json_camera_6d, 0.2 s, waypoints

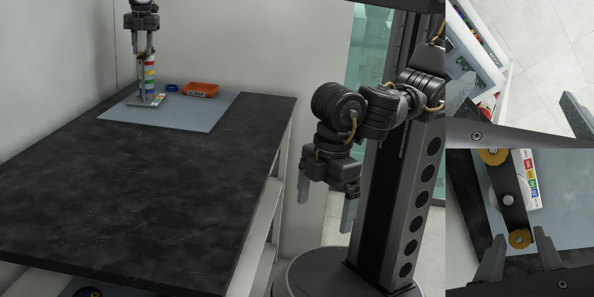R -273 -330 1664, -5 92 39, 99 10 -12, 37. L 191 118 932, -4 92 39, 51 36 -78, 110. Base. Camera 1348, 4 -92 -39
{"right": {"position": [-0.273, -0.330, 1.664], "rotation": [0.153, -0.382, 0.911, 0.987, 0.102, -0.123], "gripper": 0.037}, "left": {"position": [0.191, 0.118, 0.932], "rotation": [0.858, -0.170, 0.485, 0.512, 0.359, -0.780], "gripper": 0.110}, "base": [0.000, 0.000, 0.000]}

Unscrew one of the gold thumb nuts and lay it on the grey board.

{"right": {"position": [-0.273, -0.331, 1.665], "rotation": [0.592, -0.294, 0.751, 0.805, 0.268, -0.529], "gripper": 0.037}, "left": {"position": [0.191, 0.118, 0.932], "rotation": [0.858, -0.169, 0.485, 0.512, 0.359, -0.780], "gripper": 0.110}, "base": [0.000, 0.000, 0.000]}
